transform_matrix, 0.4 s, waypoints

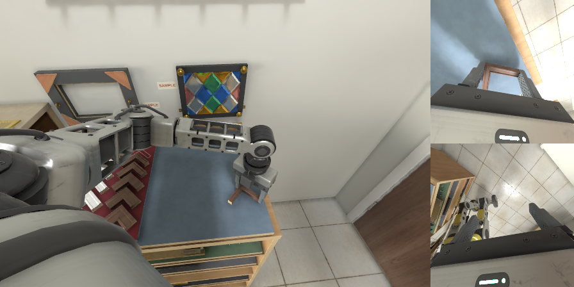R 273 -375 360, 0 0 -100, 0 -100 0, 110. L 429 142 48, 0 0 -100, -7 -100 0, 71. Base. Head 35 43. Camera 108 48 545, 60 42 -68, 57 -82 0
right matrix: 1.000 0.000 0.000 0.273 0.000 -1.000 0.001 -0.375 0.000 -0.001 -1.000 0.360; gripper: 0.110
left matrix: 0.998 -0.065 0.003 0.429 -0.065 -0.998 -0.002 0.142 0.003 0.002 -1.000 0.048; gripper: 0.071
base: 0.000 0.000 0.000
head: 0.611 0.749

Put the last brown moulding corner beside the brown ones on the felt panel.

right matrix: 1.000 0.000 0.000 0.273 0.000 -1.000 0.001 -0.374 0.000 -0.001 -1.000 0.360
left matrix: 0.998 -0.065 0.006 0.418 -0.065 -0.998 -0.005 0.205 0.007 0.004 -1.000 0.088; gripper: 0.061
